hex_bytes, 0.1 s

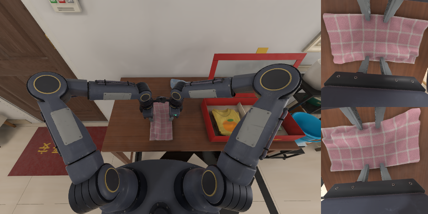R 61 625 377, -12 99 0, 0 0 100, 32. L -53 625 373, 12 99 0, 1 0 -100, 32. Base. Head 0 54. Camera 650, 0 81 58, 100 0 0

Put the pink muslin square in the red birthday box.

7FD802811800800800B5B7FF800810800800800B68800800800800800
